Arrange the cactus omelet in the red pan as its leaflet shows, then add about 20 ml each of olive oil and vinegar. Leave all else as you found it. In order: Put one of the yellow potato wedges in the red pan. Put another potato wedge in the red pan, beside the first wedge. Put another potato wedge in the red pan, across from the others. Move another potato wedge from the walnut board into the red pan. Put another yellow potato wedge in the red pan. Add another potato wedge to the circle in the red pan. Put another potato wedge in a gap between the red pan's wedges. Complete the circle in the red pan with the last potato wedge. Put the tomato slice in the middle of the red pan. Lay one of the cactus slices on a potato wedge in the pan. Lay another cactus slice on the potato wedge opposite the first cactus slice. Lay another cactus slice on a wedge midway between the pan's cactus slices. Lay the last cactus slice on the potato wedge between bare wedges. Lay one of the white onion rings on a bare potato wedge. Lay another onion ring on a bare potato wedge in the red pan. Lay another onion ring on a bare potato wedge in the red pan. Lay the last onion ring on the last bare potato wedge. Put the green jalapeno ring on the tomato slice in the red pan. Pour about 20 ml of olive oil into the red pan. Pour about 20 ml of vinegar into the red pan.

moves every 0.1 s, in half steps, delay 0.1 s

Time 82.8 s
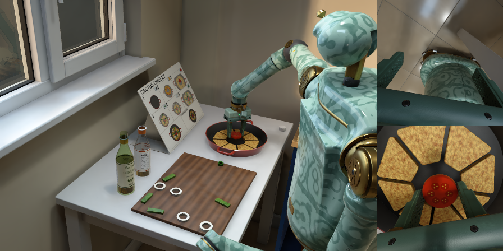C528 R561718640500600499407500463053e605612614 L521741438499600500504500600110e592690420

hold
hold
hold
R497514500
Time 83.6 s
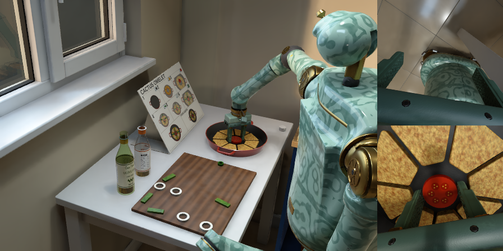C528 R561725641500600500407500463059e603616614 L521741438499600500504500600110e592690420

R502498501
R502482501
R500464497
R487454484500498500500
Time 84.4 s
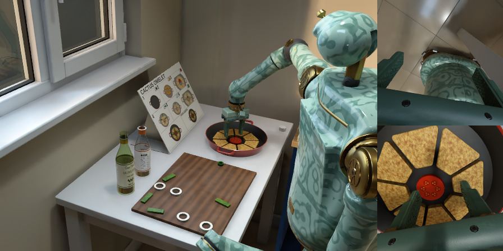C528 R552712631500600500409500458062e604610614 L521741438499600500504500600110e592690420

R431484424500488500500
R432490425500490500500
R431494424500490500500
R431496427500488500500
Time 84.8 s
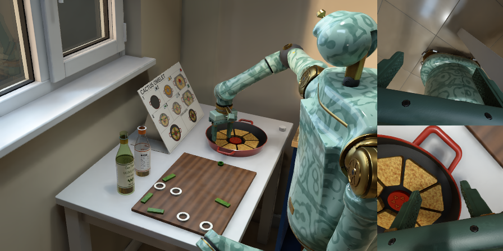C528 R538710616500600501413500451062e600619614 L521741438499600500504500600110e592690420

R431498427500488500500
R431500424499490502500e451558484
R431502424499490502500e445554478
R431502424500488500500
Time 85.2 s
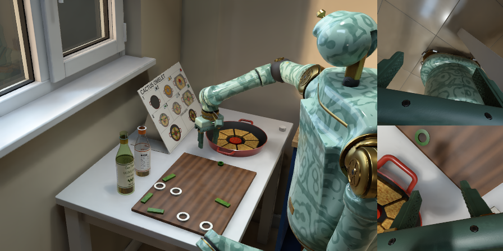C528 R523709600500600500417500444062e589632610 L521741438499600500504500600110e592690420

R431504424500488500500
R431506424500488500500
R432508425500488500500
R434508427502490501500
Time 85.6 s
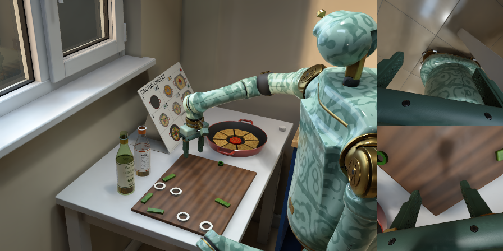C528 R508711583501600500423501436062e574643601 L521741438499600500504500600110e592690420

R434510427500490503500
R438512431499490502500
R448512441500490500500
R461514456
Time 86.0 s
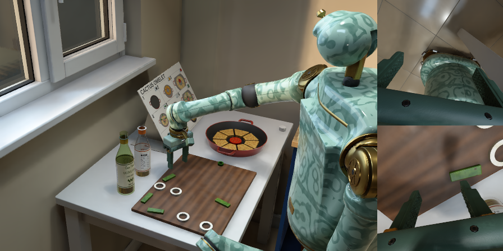C528 R494713568501600500428500431062e561649590 L521741438499600500504500600110e592690420

R474514469502496501500
R486508485
hold
R500500500499500502500
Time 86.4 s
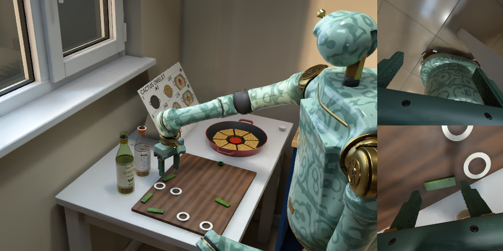C528 R489716562501600501430501429062e557650585 L521741438499600500504500600110e592690420

hold
hold
R503516500
R504534498
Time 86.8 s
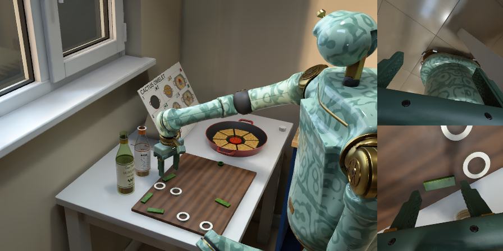C528 R489716562500600500430500429062e557651585 L521741438499600500504500600110e592690420

R503532497
R501520498
R503510500
R502502501
